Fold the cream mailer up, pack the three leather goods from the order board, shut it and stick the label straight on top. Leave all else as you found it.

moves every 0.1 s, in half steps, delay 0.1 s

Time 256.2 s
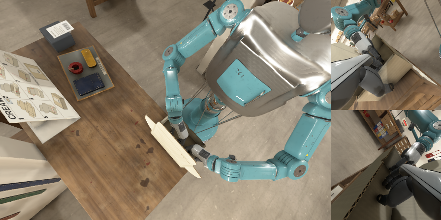C568 R547701285483597482564497423027t515526624i521569625m504568625e539665380 L567700263484598491567504426020t515469623i521433625m504434625e660656252

L504496492511502509500t502480494i500516495
Ri502513501 L502496493511502509500t502480493i499516494m501509496
Ri502513502 L503496495512502511500t502480493i499515495m501509497
Rt500498500i502512502 L501494496509502510500t502480492i499514495
L499496498506502506500t502480492
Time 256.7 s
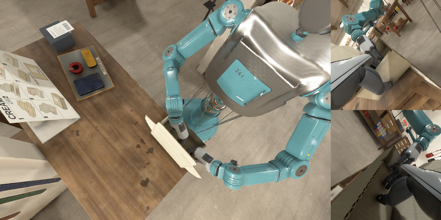C568 R547701285482597482564497423028t515526625i521570626m504568625e539665380 L568700262476597501564517425005t515463622i521443623m504442622e663657253

L498498501499500498500t503478491i500512496m500506499e500494494
Ri502512502 L496502501491498492500t503477490i499513495m500506498e493488490
Rt500501500 L495506504483496484500t503475489i499515494m500508497
L495510504479496479500t503474488m500509496
Ri501511501 L494512502478494477500t503473488i500516494
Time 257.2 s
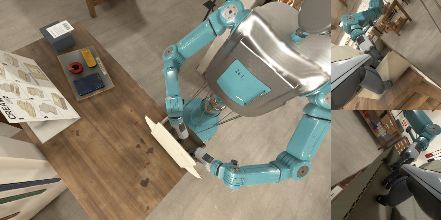C568 R547701285483597482564497423029t515524625i521569626m504568625e539666380 L568700262480598496565510425004t515462623i520444623m504443623e662655251

L494512502480494481500t504471487
L496512499486496488500t504470486m501508497
Lt504468484i498515493
Ri502510501
Ri502509501 Lt504466482i499516492m500509496
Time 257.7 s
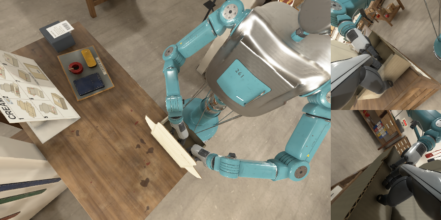C568 R547701285482597482564497423028t515525625i521570626m504568625e539666380 L568700262492598482568492427003t515463623i520445623m505445623e656653250

L499512496t503473488i501512495m500507497
Lt501491497i501504499m500502499
Ri502508502 L499510498t500501500i499499500m500499500
L497508499503500501500t500501500i499498500m500498500
Ri502507502 L497504499506502505500t500501499i499498500m500498500
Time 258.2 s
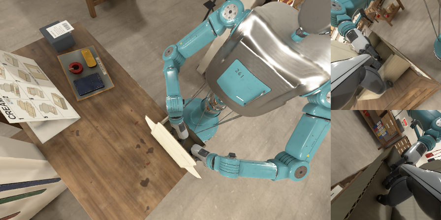C568 R547701285482597482564497423028t515526625i521570625m504568625e539666380 L568700262492598482568492427005t515465624i520445623m504445623e656653250

L497500499508502506500t500501499i499497500m500497500
R499524504 L497494499511502507500t500505500i500493501m500494501
L498488501511502509500t500508501i501491502m500491502
Ri501508501 L498486501511502509500t500508501i501492502m500492502
L499484498509502510500t500504501i501495501m500494502
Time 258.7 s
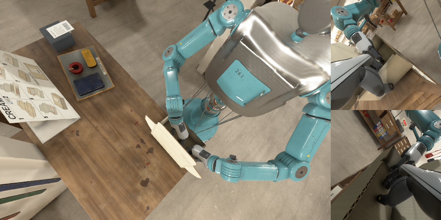C568 R547701285483597481564497423028t515525625i521569626m504568625e539666380 L567699263486598489567502426019t515472624i520438624m504438624e659654251

Rt500499499 L499482498509502510500t500501500i501497500m500497501
Ri501507501 L499488498t500499500
L499496498503502501500
hold
Rt500500501 L497502499
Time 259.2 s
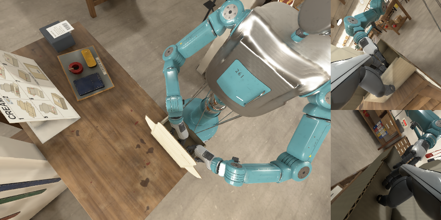C568 R547701285483597481564497423029t515525624i521569625m504568625e539666380 L567695263480598495566510425028t515475624i521432625m504432625e661654250

R499516504t500501501i501506502 L497498499
R499480504 L501478497499500498500
R497438505 L505454496497498497500
R492404507i500499500 L507442496497498497500
R485406519501498497500i499495499 L511446495497498497500
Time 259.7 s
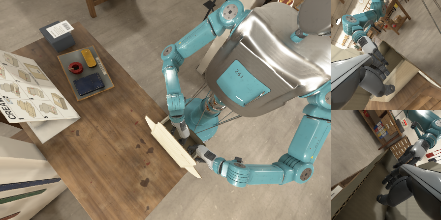C568 R546693286482597483564499423031t515525625i522575627m504568625e537664380 L568689263481598494566508425028t515475624i521432625m504432625e661652249

R463438543500496494500i499494499 L516462485
R440470565501494491500 L522482476
R429490576501494491500i500498499 L519502480
R433498575501494491500 L511514488
R447510560502496493500 L505514494
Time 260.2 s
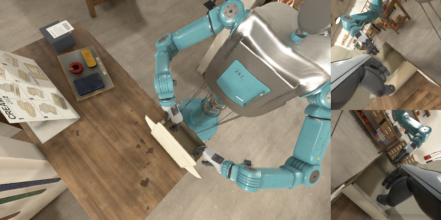C568 R534681300488598483567495426028t515525625i521568625m504568625e529658389 L572683258482598493567507426028t515475624i521432625m504432625e664648246

R464518540501498496500
R483516520
hold
hold
hold
hold
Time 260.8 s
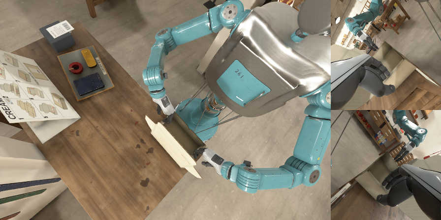C568 R528684308491598483568494427028t515525625i521568625m504568625e528657397 L572684258482598493567507426028t515475624i521432625m504432625e664649246

L501500502
L501500504
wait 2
L498500501
hold
R500502500
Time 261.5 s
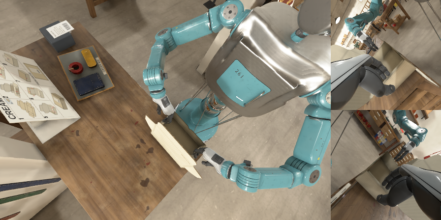C568 R528684308491598483568494427028t515525625i521568625m504568625e528657397 L572684258482598493567507426028t515475624i521432625m504432625e664649246

R498510501 L500508500
R498516501499498498500 L500516500
R500520500 L500520500
R500524500 L502528499
R498528501 L501532497i500498501
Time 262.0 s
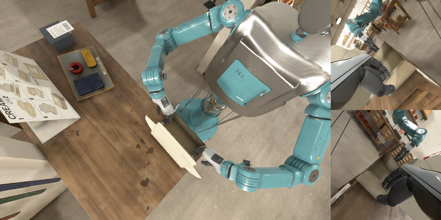C568 R528685307492598482568492428027t515525625i521568625m504568625e529657398 L572685259481598493566508426027t515475624i521433624m504432625e664649247

R496532501i501501501 L503534497i500497502
R496534501i501502502 L503536495
R496536501 L503538495i501496502
Ri501503502 Li502495502
Ri501504502
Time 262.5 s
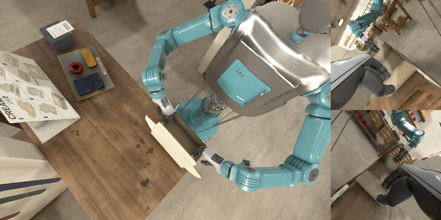C568 R528685307493598480568490428026t515525625i521566624m504568625e529658398 L572685259479598495566510426027t515475624i520434624m504432625e665650247

Ri501505503 Li502494503
Li502493503
Ri502506503
Ri502507502 Li502492502
R496534501 L503536497i502492502
R496516501i502508502 L503518497
R498496501 L501498497i502492502
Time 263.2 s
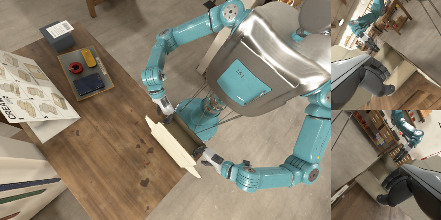C568 R528685307494598480568490428027t515526625i521566625m504568625e529658398 L572685259479598495567510426027t515475624i521433625m504432625e665650247

R503486495499498498500 L495486504502502499500
R509478489491498492500 L488480510509502508500i500497501
R512486486486498490500i499497499 L487486512512504513500i499504499
R512500484486496488500i498495498 L487500512515504514500i498506498
R507516487491496490500 L490518507509502510500
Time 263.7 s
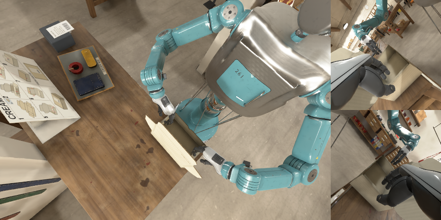C568 R530682305499597475569482430029t515526625i522572627m504568625e529658397 L570682261475597502564518425030t515475624i522428627m504432625e664650247

R503528495 L495528504
R500532500 L500532500
R500534500 L500534500
R500534500 L500534500
R500530500 L500530500e501504504
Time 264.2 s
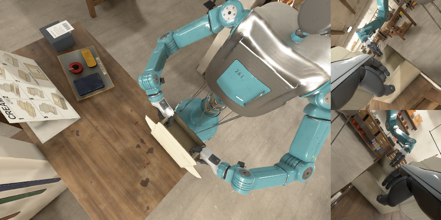C568 R531690304503596472569478431027t515526625i521568625m504568625e532661397 L569690262472596504563522426028t515475624i521432625m504432625e665655250

R500518500 L500518500
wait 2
L500502500
Rt500503500i500498500m500498500 Lt500497500i500502500m500503500
Rt500506500i500495500m500496500 Lt500495500i500504500m500505500
Rm500495500 Lt500495500m500505500
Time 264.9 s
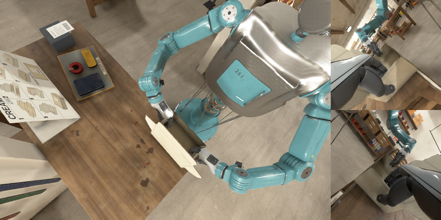C568 R531692304503596472569478431023t515528625i521566625m504566625e533662397 L569692262472596504563522426024t515473624i521433625m504434625e665655250

Rt500505500i500495500m500495500 Lt500495500i500504500m500505500
Rt500505500i500495500m500495500 Lt500495500i500504500m500505500
R500502500t500505500i500495500m500495500 Lt500495500i500504500m500505500
Rt500505500i500495500m500495500 Lt500495500i500504500m500505500
Rt500505500i500495500m500495500 Lt500495500i500504500m500505500
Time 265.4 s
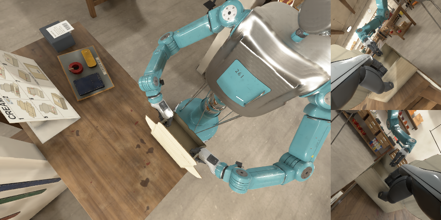C568 R530692304503596472569478431010t515535625i521559625m504559625e533662397 L569692262472596504563522426011t515466625i521439625m504441625e665655250

Rt500500499i500495500m500498500 Lt500500499i500504500m500501500
Rt501509497i500495498m500498499 Lt500500499i500505500
Rt503526489i499485493m501493496 Li500505500
Rt505539479i499477487m501488493 Lt502483495i500509497m500507497
Rt506540477i498474486m501486493 Lt504468486i499517491m500512494
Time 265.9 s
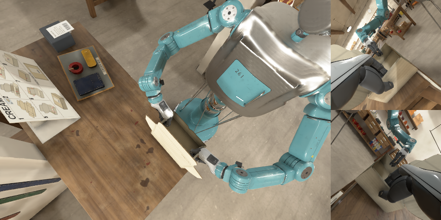C568 R531692304503596472569478431004t515538624i521557625m504557625e533662397 L569692262472596504563522426008t515466624i521444626m504442626e665655250

Lt506458477i498525486m501515492
Rt506538478m500486493
Lm501515492
Lt505461478
R500500500
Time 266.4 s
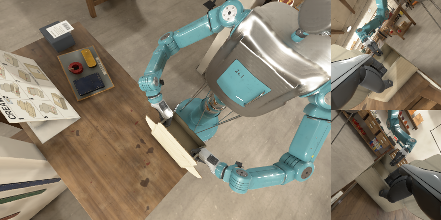C568 R530692304503596473569478431003t515539624i522556625m503557625e533662397 L569692261472596504563522426003t516462624i522444625m507444625e665655250

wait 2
R500498500 L501498502
R500490500 L501490502
R499482498 L499482498
R493480485 L493480485
R487484471 L488486474
R482492464498498501500 L484492467502498499500
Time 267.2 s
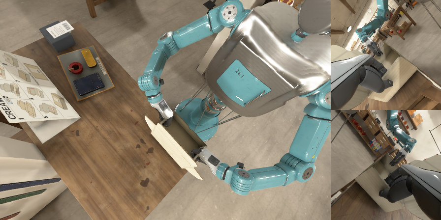C568 R529689302503596472569478431003t515539624i522556625m503557625e532661396 L568689260472596504563522426003t516462624i522444625m507444625e664654250

R482494464 L484494467
R482494464500498500500 L484494469501498502500
R482496464499498498500 L484496469
R482498464 L484498467500498500500
R484496467500498500500 L484496469500498500500
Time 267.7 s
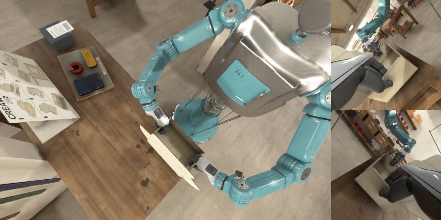C568 R524688292504596472570478432003t515539624i522556625m503557625e531658385 L564688251472596504565522427003t516462624i522444625m507444625e659651249

R489496478 L490496482
hold
hold
Rt505538478m502485492
Lt506462478i498525486 B500499500
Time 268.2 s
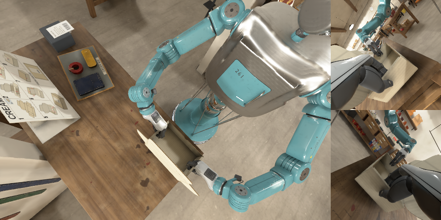C568 R523687289504596473571478433003t515539624i522556625m503557625e530656379 L562687248472596504565522428003t516462624i522444625m507444625e655650249

B500494500
B500483500
B501471500
B501460500
B501451500
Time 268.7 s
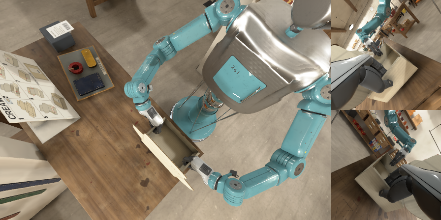C568 R516687295503596473571478433003t516539624i522556625m505557625e526656384 L556687254472596504565522427003t516462624i520444625m507444625e651650254

B501444500
B501439500
B501436500
Lt506462479i499525486m498516491 B502436500
B502438500
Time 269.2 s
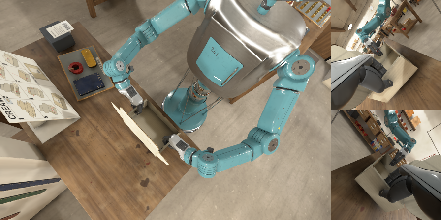C568 R493687318504596472571478433003t516539624i522556625m505557625e504656406 L533687277472596504565522427003t516462624i520444625m507444625e629650276

B501442500
B501448500
B501457500
R503500497 B500467500
B500477500
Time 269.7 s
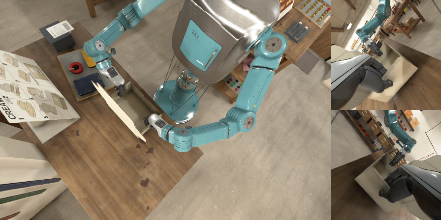C568 R471687339504596472571478433003t516539624i522556625m505557625e480656429 L511687298472596504565522427003t516462624i521444625m506444625e605650299

B500489500
hold
hold
hold
hold
